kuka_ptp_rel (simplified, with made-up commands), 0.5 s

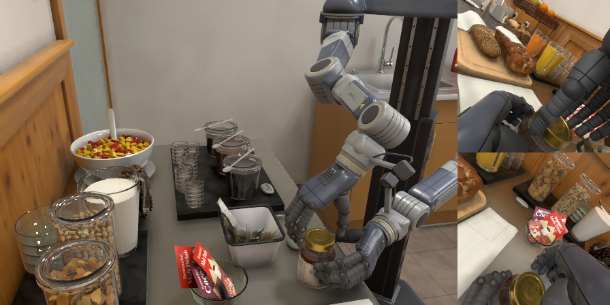R joints -20 77 -63 20 24 -79 81, 687 10 103, -1 0 -100, 78 -63 -1, 70, tips 15 4 124, 21 89 126, 4 89 125, -12 90 122, -28 92 108. L joints 5 27 -30 57 21 -3 73, 687 12 56, 51 -82 -25, -85 -53 0, 66, tips 15 -2 125, 21 -83 126, 4 -85 126, -12 -85 121, -27 -81 109. Torso joints 677. Camera 1286 214 546, -75 -52 -41, -57 82 0

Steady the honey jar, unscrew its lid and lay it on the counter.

R: PTP_REL {A1 -0.68, A2 -0.21, A3 0.08, A4 -1.43, A5 -0.10, A6 1.05, A7 0.06}
R: GRIP(69.9)
L: PTP_REL {A1 0.03, A2 0.04, A3 -0.06, A4 -0.08, A5 0.04, A6 0.03, A7 0.02}
L: GRIP(46.5)
L: SET_thumb({thumb_x 3.1, thumb_y -45.0, thumb_z -9.0})
L: SET_index({index_x -0.4, index_y 24.7, index_z -4.2})
L: SET_middle({middle_x -0.2, middle_y 15.6, middle_z -2.7})
L: SET_ring({ring_x 0.0, ring_y 5.8, ring_z 0.5})
L: SET_little({little_x 0.0, little_y 0.6, little_z 0.1})
